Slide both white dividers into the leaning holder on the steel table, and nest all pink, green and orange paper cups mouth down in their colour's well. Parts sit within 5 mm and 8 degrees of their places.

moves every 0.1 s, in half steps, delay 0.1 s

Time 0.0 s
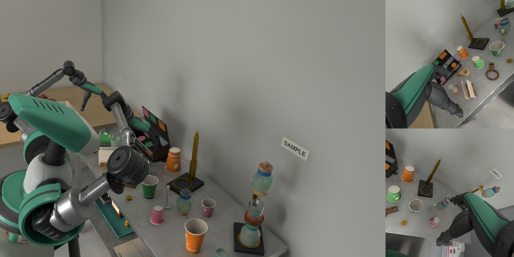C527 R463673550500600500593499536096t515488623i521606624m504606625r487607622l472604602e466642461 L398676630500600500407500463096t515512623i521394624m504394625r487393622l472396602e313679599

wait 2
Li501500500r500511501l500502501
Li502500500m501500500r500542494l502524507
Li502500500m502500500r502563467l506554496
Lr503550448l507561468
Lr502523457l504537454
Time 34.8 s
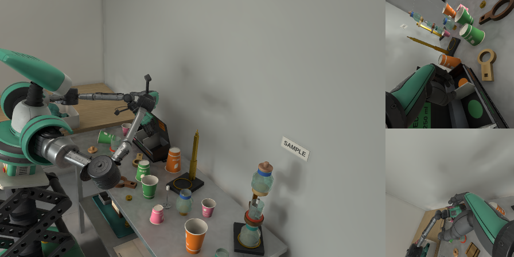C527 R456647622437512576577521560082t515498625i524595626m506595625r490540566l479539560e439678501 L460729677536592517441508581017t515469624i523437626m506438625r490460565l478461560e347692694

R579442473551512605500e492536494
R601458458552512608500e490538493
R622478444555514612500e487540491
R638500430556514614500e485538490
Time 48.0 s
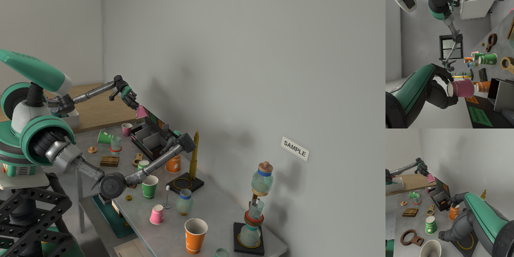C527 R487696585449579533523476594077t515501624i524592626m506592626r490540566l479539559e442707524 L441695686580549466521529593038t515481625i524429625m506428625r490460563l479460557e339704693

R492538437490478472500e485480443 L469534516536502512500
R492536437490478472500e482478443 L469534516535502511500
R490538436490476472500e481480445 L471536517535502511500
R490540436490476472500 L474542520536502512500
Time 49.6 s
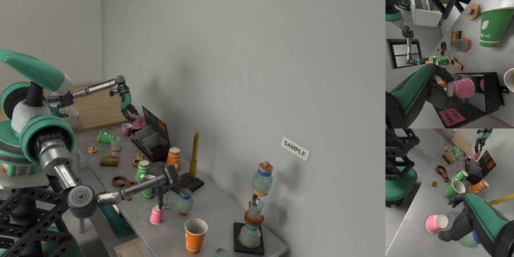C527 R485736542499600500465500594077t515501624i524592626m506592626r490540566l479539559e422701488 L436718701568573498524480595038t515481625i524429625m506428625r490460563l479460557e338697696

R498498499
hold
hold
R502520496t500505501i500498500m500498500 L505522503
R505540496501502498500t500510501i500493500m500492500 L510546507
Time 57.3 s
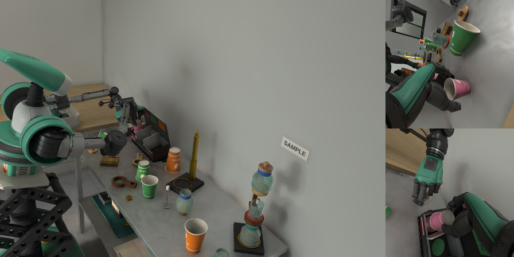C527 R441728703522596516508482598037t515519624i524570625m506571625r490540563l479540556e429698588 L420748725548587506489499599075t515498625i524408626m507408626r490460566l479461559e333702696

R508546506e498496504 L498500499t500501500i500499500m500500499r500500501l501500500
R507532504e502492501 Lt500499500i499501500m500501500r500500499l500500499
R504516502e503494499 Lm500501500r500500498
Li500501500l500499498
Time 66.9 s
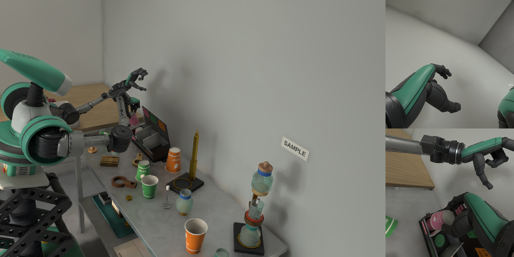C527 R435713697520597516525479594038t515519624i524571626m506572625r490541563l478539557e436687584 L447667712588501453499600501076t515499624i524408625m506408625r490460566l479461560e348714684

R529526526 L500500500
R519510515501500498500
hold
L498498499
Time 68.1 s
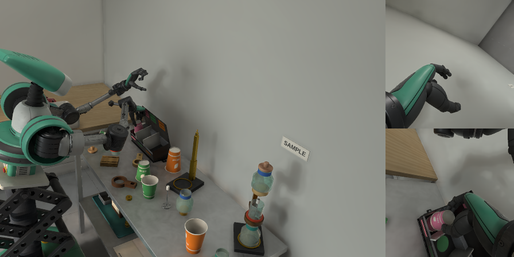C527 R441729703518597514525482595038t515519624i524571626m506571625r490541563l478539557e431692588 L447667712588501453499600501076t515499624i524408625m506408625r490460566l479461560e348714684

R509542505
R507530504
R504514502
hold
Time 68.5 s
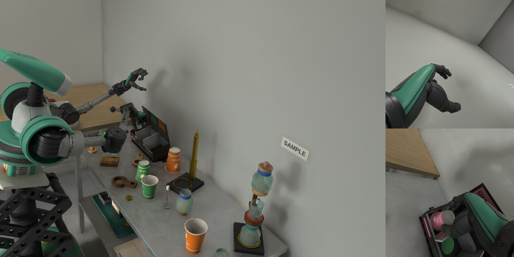C527 R443736704518597514525482595038t515519624i524571626m506572625r490541563l478539557e429694589 L447667712588501453499600501076t515499624i524408625m506408625r490460566l479461560e348714684

hold
hold
R500502500t500502500m500499500e502490501
Rt500501500e504486502
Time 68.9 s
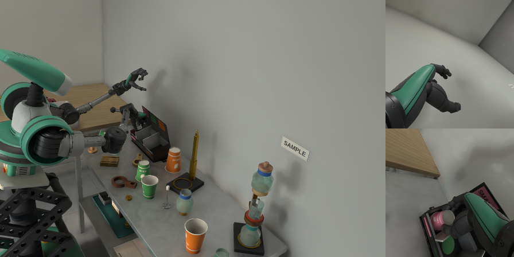C527 R443736704518597514525482595038t515518624i524571626m506572625r490541563l478539557e429695589 L447667712588501453499600501076t515499624i524408625m506408625r490460566l479461560e348714684

R500502500t500499500i500501500m500501500
R500498500t500499500i500502500m500501500
R495478497t500498500i500503500m500502500e508484497
R490458493t500498500i500503500m500503500e513474493
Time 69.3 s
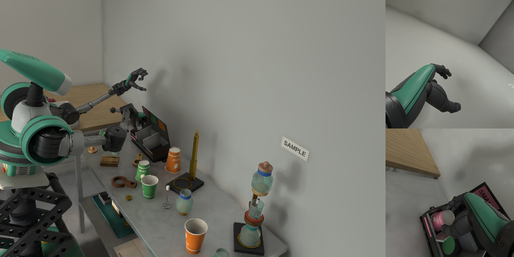C527 R443735704518597514526482595042t515517624i524573626m507573626r490541563l478539557e430692589 L448668712588501453499600501076t515499624i524408625m506408625r490460566l479461560e348714684

R490454493t500495500i500507500m500507500r500500501e512476495
R492462494t500497500i500507500r500500502l500500502
R495480497t500499500i500504500
R498490499r500500502
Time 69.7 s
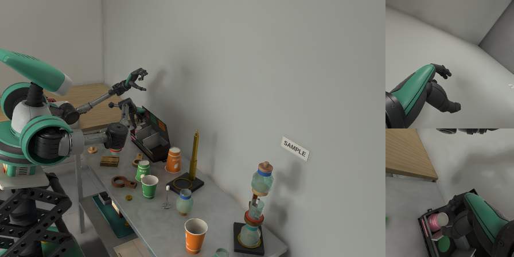C527 R441727703519597514526481595052t515513624i524580626m507580626r490541564l478539558e432688588 L447667712588501453499600501076t515499624i524408625m506408625r490460566l479461560e348714684

Rl501500501
Rr500499501
R498496499 L498496504499498502500t500501500i500498500m500498500
R496480491 L490482524496496507500t500507500i500492500m500492500
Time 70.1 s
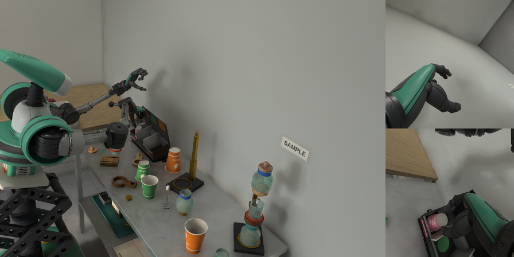C527 R441727702518597514526482595052t515514624i524580626m507580626r490540566l479539559e432688588 L447667712588501453499600501076t515499624i524408625m506408625r490460566l479461560e348714684

R494462481 L481466546493492510500
R498464456 L472450567490488515500i500495500
R504476432 L467442580487486520500
R508488423 L463438584484482523500
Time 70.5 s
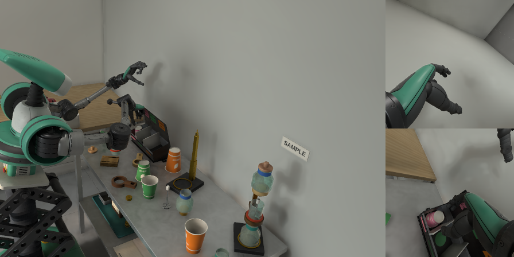C527 R441721696519597514526481595052t515514624i524580626m507580626r490540566l479539559e436686584 L443660724591507459490599494091t514506624i524400625m507400625r490460566l479461560e344710688

R508494432e533500436 L462442582481480524500
R507498447499500502500 L459448575480478526500
R506498463 L457456566482478527500
R502500479 L460468551482478527500e431462534
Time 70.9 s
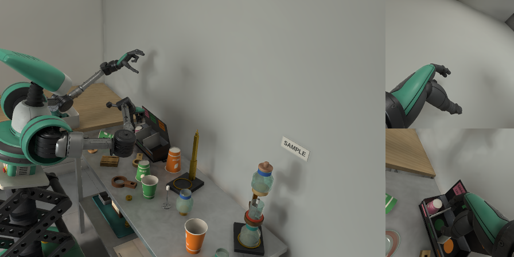C527 R442720682518597515526481595052t515514624i524580626m507580626r490540566l479539559e444687569 L433648743594521472472593476091t514506624i524400625m507400625r490460566l479461560e332699698

R500500491500500500500 L463474541482478527500
L465482529481478528500
L466488518481478528500
L466496509482478527500
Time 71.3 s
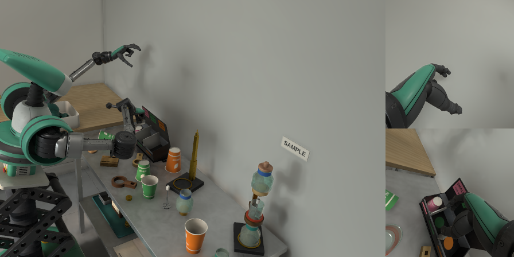C527 R443720681518597515526481595052t515514624i524580626m507580626r490540566l479539559e444688568 L426644750592536483460581458091t514506624i524400625m507400625r490460566l479461560e317690703

L467502503480480526500
L469508495479480527500
L471514487479480527500
L472520481481478528500
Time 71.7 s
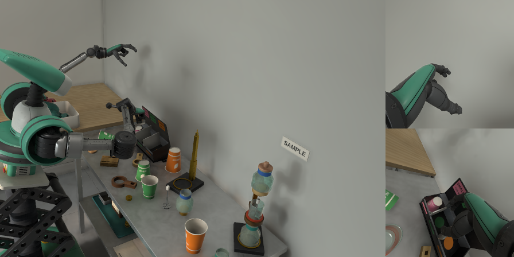C527 R443720681518597514526481595052t515514624i524580626m507580626r490540566l479539559e444688568 L419647750585552491454566440091t514506624i524400625m507400625r490460566l479461560e303681703

L472524476481478528500
L472526472479478527500
L475530467479480527500
L476534463481480528500
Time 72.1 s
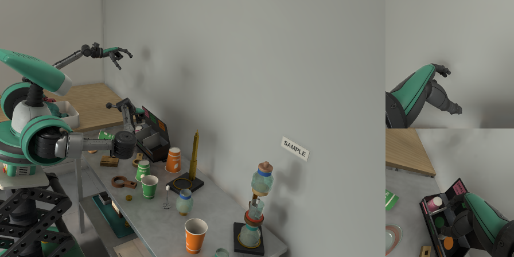C527 R443720681518597514526481595052t515514624i524580626m507580626r490540566l479539559e444688568 L412653744575566495454546424091t514506624i524400625m507400625r490460566l479461560e296677702

L476536459481478528500
L477540454481478528500
L476544451481480528500
L477546450481480528500
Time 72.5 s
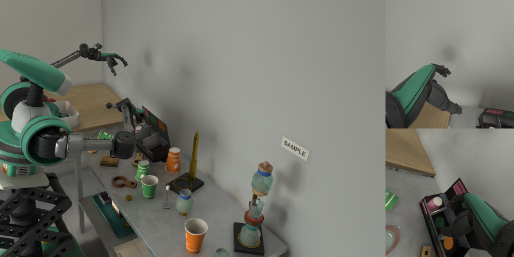C527 R443720681518597514526481595052t515514624i524580626m507580626r490540566l479539559e444688568 L407662735561579496460526412091t514506624i524400625m507400625r490460566l479461560e295676702

L477544450481480528500
L479546449481480528500
L478548450481480528500
L477548450481480528500
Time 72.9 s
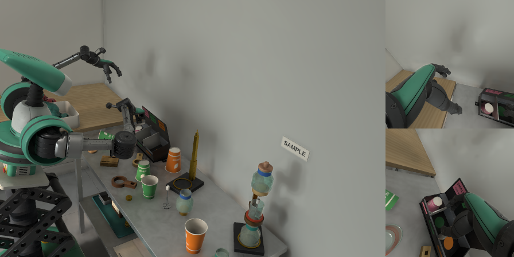C527 R443720681518597514526481595052t515514624i524580626m507580626r490540566l479539559e444688568 L401673724546589492472506404091t514506624i524400625m507400625r490460566l479461560e298675702

L476550447481480528500
L477558445481480528500e523498503
L477566445480480530500e523500503
L478578446481480528500
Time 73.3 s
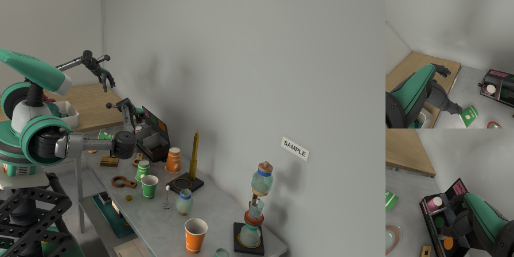C527 R443720681518597515526481595052t515514624i524580626m507580626r490540566l479539559e444687568 L396685713529594485488488401091t514506624i524400625m507400625r490460566l479461560e302675703

L479592449483482525500
L483600455484486521500
L486604461487488516500
R500498500 L493606469492492512500
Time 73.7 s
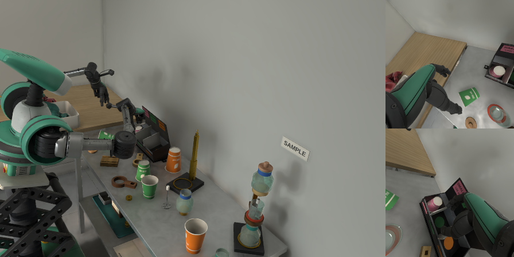C527 R443720681518597514526481595052t515514624i524580626m507580626r490540566l479539559e444687568 L392706703517596477503477403091t514506624i524400625m507400625r490460566l479461560e304680703

L498608478496496507500
L501602485498498504500e492520498
L503594490
L503572495
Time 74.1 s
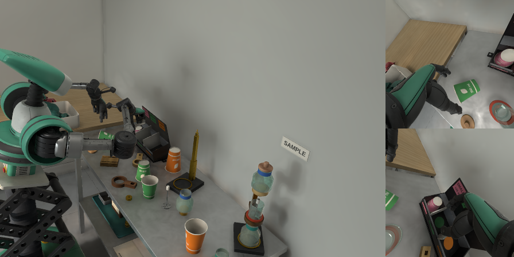C527 R443720681518597514526481595052t515514624i524580626m507580626r490540566l479539559e444688568 L392728699515596476506475403091t514506624i524400625m507400625r490460566l479461560e303685703

L501550494
L500526496
hold
hold
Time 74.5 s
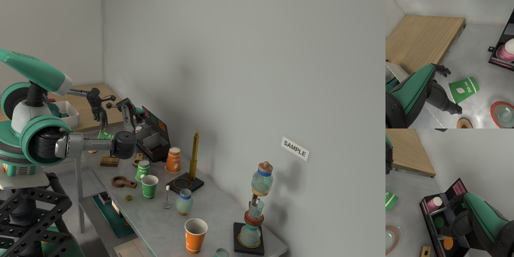C527 R443720681518597515526481595052t515514624i524580626m507580626r490540566l479539559e444687568 L392735699515596476505475403091t514506624i524400625m507400625r490460566l479461560e302687702

hold
L506518497t501494500i500507500m500506500
L510540494501500498500t501488500i500513500m500512500
L509556491t500488500i500513500m500512500
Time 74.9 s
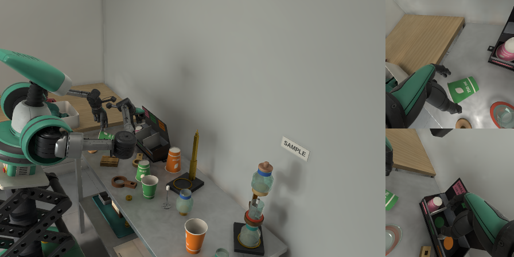C527 R443720681518597515526481595052t515514624i524580626m507580626r490540566l479539559e444687568 L393739698515596476505475403079t515500624i524407625m506406625r490460566l479461560e303689702

L505558494t500490500i500506500m500510500
L503548495i500504500m500505500
L500534496i500503500m500501500r500500499
L499520497t500498500r500499498l500500498
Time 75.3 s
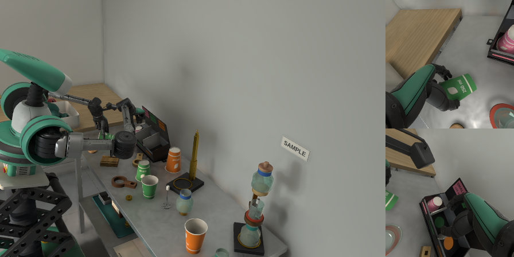C527 R443720681518597514526481595052t515514624i524580626m507580626r490540566l479539559e444687568 L394749697515596476505475403062t515492624i524415625m506415625r490460566l479461560e304692702

Lr500499498
Lt499496500m500501500l500500498
Lr500500499
hold
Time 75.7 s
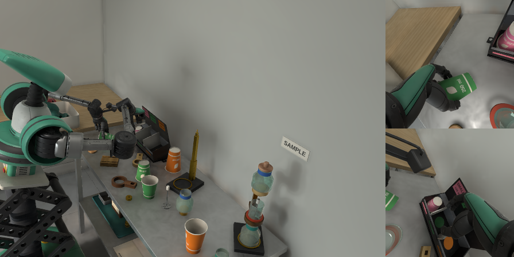C527 R443720681518597515526481595052t515514624i524580626m507580626r490540566l479539559e444687568 L394750697516596476505475403064t516493624i524416625m507414625r490459563l478461557e304693702

hold
R505486503502500510500t500495500i500505500m500505500 L500476500
R509470505503500520500t500489500i500511500m500511500 L502446501501502498500
R513456505506498528500t500488500i500512500m500512500 L513420500498504490500i500501500r500500499l500500499e493472505
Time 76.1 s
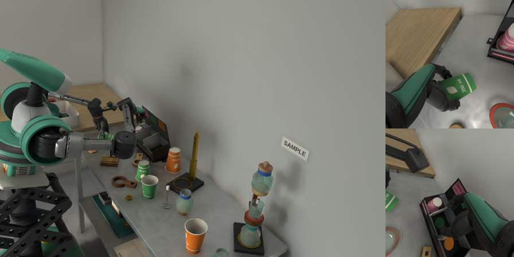C527 R443717682511598515527482595061t515509625i524585626m507585626r490540566l479539559e444687568 L395745697516596476505475403063t515492624i524416625m507414625r490459563l478461557e304691702

R514450507506498532500 L522412500498506481500e489468503
R519446507507498535500 L530418500498506474500
R516446508508498536500 L535432498496508469500
R516450508508498536500 L537444499495510466500
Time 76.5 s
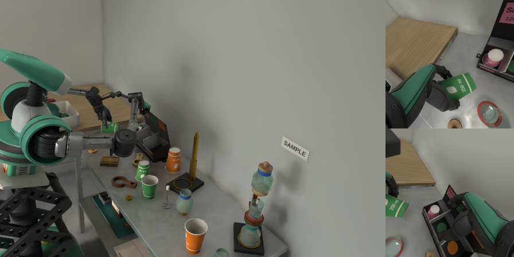C527 R446706684486597520530485594077t515501624i524593626m507593626r490540566l479539559e444685569 L401728697531591474495474404063t515492624i524416625m507414625r491459562l478461556e301686702

R516448508508498536500 L538448500495510466500
R516448508507498535500 L537450499495508466500
R514450507507496535500 L537452499493508465500
R517450507507498535500 L537454499494510463500
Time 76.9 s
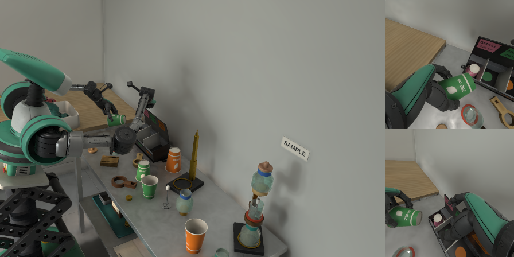C527 R448695686461589524531488594077t515501624i524593626m507593626r490540566l479539559e442684573 L410717696551580468482474405062t515492624i524416625m507414625r491459562l478461556e297685702

R516450508507498535500 L538454500496510464500i500502500m500502500
R513452509507498535500 L538452500495508466500
R509458509507498535500 L538452500495508466500
R495474513507498531500 L534458500496508469500
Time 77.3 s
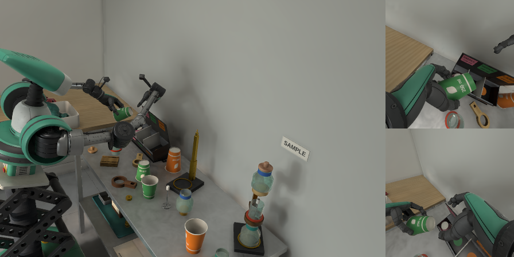C527 R450685688439575527532492594077t515501624i524593626m507593626r490540566l479539559e439680580 L419707696567564462469477408062t515492624i524416625m507414625r491459562l478461556e295685701

R479492514505498525500 L530462500497506471500
R471510512503500515500 L524470501498504478500
R470518509 L519478498497504485500
R482516504 L510488498
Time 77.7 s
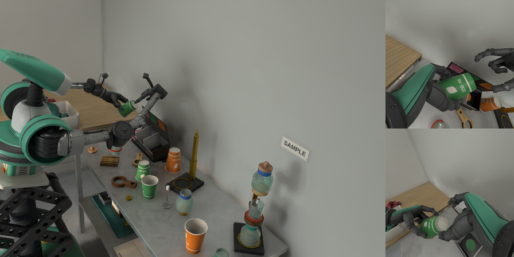C527 R445684690430566528532494594077t515501624i524593626m507593626r490540566l479539559e437682582 L424700696574553458462481409062t515492624i524417625m507414625r491459562l478461556e295685701

R493506501500500500500 L503496499500500496500
hold
hold
R490512497501500503500t500503500m500498500e506510489
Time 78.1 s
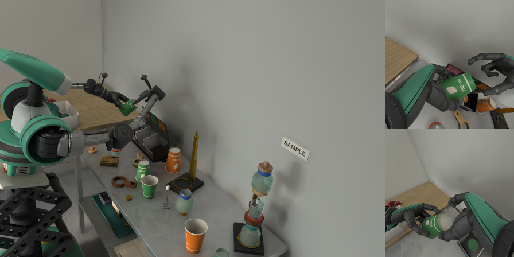C527 R443686691430566528533494594077t515501624i524593626m507593626r490540566l479539559e438685581 L425699696575550458461482410062t515492624i524417625m507414625r491459562l478461556e295686701

R479526496500498504500t500508500i499494500m500492500e508522484
R476528499t500512500i499490500m500488500e505524487 Le499494502
R478520504t500511500i500491500m500488500
R487510502502500501500t500510500i500491500m500493500
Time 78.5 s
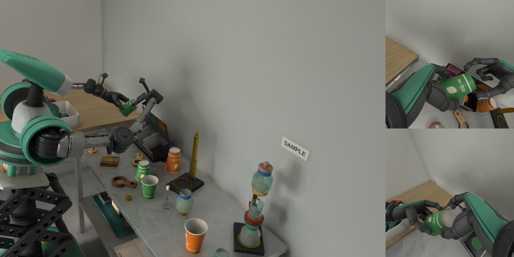C527 R439691691429564528532495595057t515512624i523584626m507582626r490540566l479539559e439689579 L425699696575550458461482410062t515492624i524417625m507414625r491459562l478461556e295685701

Rt500503500i500495500m500494500
Rt500498500i500496500
R500498500t500500499i500499499m500498499
Rt500503499r500500499l500500499
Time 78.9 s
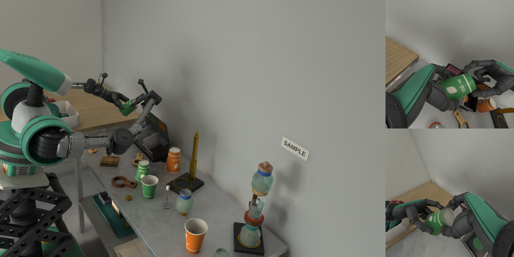C527 R438692691428564528532494595050t515513625i524579626m507578626r490540566l479539559e439690578 L425699696575550458461482410061t515492624i524417625m507414625r491459562l478461556e295685701

Rt500504500i500499500m500498500r500500498l500500498
Rm500497500 Lt501497500
Rr500501498
Ri500498500l500501499
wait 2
Lt500498500
Lt500501500i500499500m500499500
hold
Lt500502500i500498500m500498500
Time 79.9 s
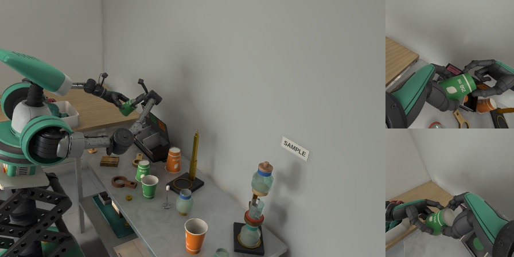C527 R438691691428564528532494595048t515514624i524577626m507577626r490541563l478540557e439689578 L425699696575550458461482410063t515493624i524416625m507413625r491459562l478461556e295685701

Lt500502500i500497500m500497500
Lt500503500i500497500m500497500
Lt500506500i500492500m500494500r500500502l500500501
Lr500500503l500500502
hold
Lr499500504l501500502
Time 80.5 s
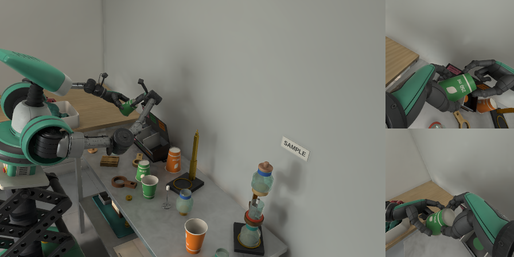C527 R438691691428564528532494595048t515514624i524577626m507577626r490541563l478540557e439689578 L425699696575550458461482410075t515498624i524408625m507408625r491460564l478461557e295685701

hold
Lr499500503
hold
Lr500500501
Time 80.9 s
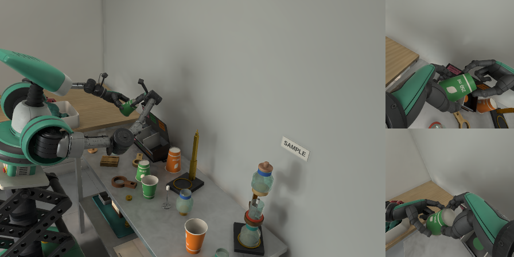C527 R438691691428564528532494595048t515514625i524577626m507577626r490541563l478540557e439689578 L425699696575550458461482410078t515499624i524407625m507407625r489460567l479461559e295685701

R507506495499500497500 L493494505502500501500
R523520482498500490500 L482484513504502502500
R528526476499498479500 L480480517506504501500r500500499
R518524478500498469500 L492484512508506502500
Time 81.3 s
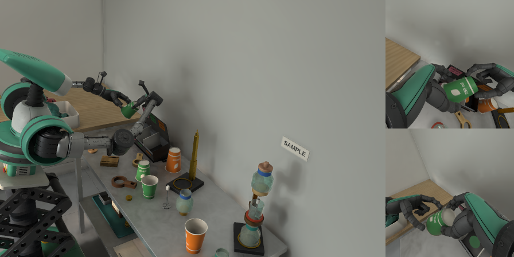C527 R442694688432567528532493595048t515514625i524577626m507577626r490541563l478540557e439690577 L423698698575552458461483410078t515499624i524407625m507407625r490460568l479461559e293684701

R509518482499498463500 L501492507508504502500
R503516486498498461500
R499514488498498461500
R497512489498498461500
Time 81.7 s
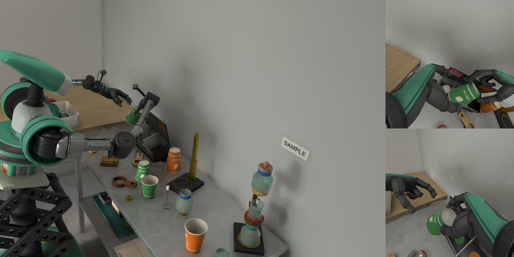C527 R444699685452584526527486595048t515514625i524577626m507577626r490541563l478540557e442690572 L422696699573554459459487410078t515499624i524407625m507407625r490460567l479461559e293683701

R496512491500498462500
R496512491500498462500
R496514491498498461500e510486480
R496514491499498459500
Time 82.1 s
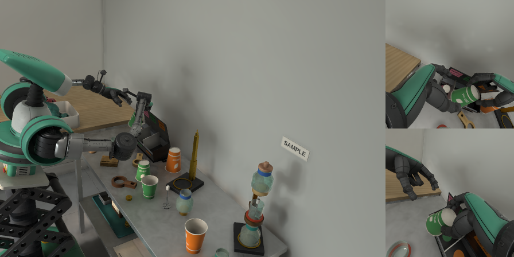C527 R445702683477594526521479596048t515514625i524577626m507577626r490541563l478540557e444689568 L422696699573554459459486410078t515499624i524407625m507407625r490460567l479461559e293683701

R497514492498496461500
R497516494498496461500
R502518496499498463500 L500498500
R507520499500498466500
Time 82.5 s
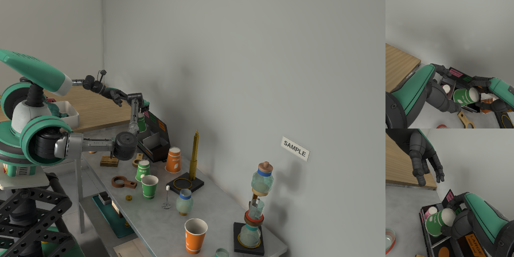C527 R446707681508597525511475596048t515514625i524577626m507577626r490541563l478540557e446687564 L422696699573554459459486410078t515499624i524407625m507407625r490460567l479461559e293683701

R513520505499498472500
R521520511500500482500
R520514513500500491500
R512508506
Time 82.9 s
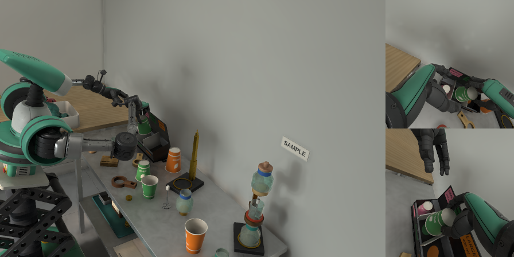C527 R450710683522594525507473596048t515514625i524577626m507577626r490541563l478540557e446687565 L422696699573554459459487410078t515499624i524407625m507407625r490460567l479461559e293683701

hold
hold
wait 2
R505516503498500504500
R511536506498500508500
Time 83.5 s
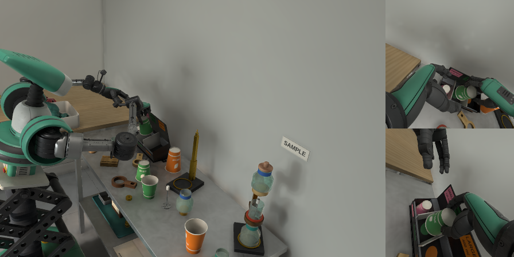C527 R451711683522594524506474596048t515514625i524577626m507577626r490541563l478540557e445687566 L422696699573554459459486410078t515499624i524407625m507407625r490460567l479461559e293683701

R512554508498500508500
R513560509
R513564509e493520505
R513560509
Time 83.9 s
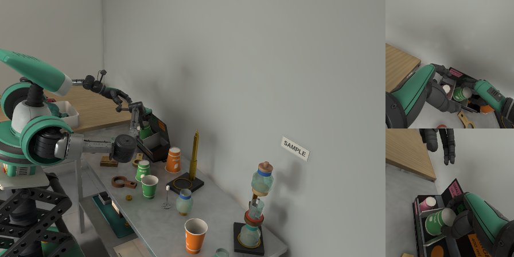C527 R453721685518596523507475597048t515514625i524577626m507577626r490541563l478540557e444692567 L422696699573554459459486410078t515499624i524407625m507407625r490460567l479461559e293683701

R511548506
R507536504
R504518502
hold
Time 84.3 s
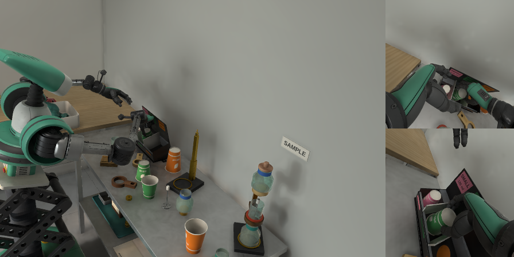C527 R455732687518596523507475597048t515514625i524577626m507577626r490541563l478540557e442695568 L422696699573554459459486410078t515499624i524407625m507407625r490460567l479461559e293683701

hold
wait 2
R500502500t500502500i500500499m500499500
R500504500t501500500i500499500m500499500
Rt500499500i500501500m500501500
